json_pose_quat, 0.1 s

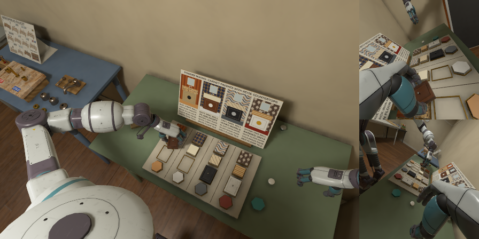R 567 -440 202, -1 -1 -100, 7 100 -1, 70, tips 22 12 153, 34 103 155, 9 103 154. L 538 208 94, 1 1 -100, -40 92 0, 52, tips 21 -21 153, 33 -93 155, 9 -93 154. Base. Camera 160 -197 1143, 41 35 -84, 49 -86 -13
{"right": {"position": [0.567, -0.440, 0.202], "rotation": [0.003, -0.035, -0.999, 0.005], "gripper": 0.070, "thumb": [0.022, 0.012, 0.153], "index": [0.034, 0.103, 0.155], "middle": [0.009, 0.103, 0.154]}, "left": {"position": [0.538, 0.208, 0.094], "rotation": [0.006, -0.202, 0.979, 0.002], "gripper": 0.052, "thumb": [0.021, -0.021, 0.153], "index": [0.033, -0.093, 0.155], "middle": [0.009, -0.093, 0.154]}, "base": [0.000, 0.000, 0.000]}

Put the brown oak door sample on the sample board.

{"right": {"position": [0.567, -0.441, 0.202], "gripper": 0.071, "index": [0.034, 0.104, 0.155]}, "left": {"position": [0.511, 0.166, 0.094], "rotation": [0.002, -0.120, 0.993, -0.001], "gripper": 0.037, "thumb": [0.023, -0.050, 0.147], "index": [0.032, -0.078, 0.152], "middle": [0.009, -0.079, 0.150]}}
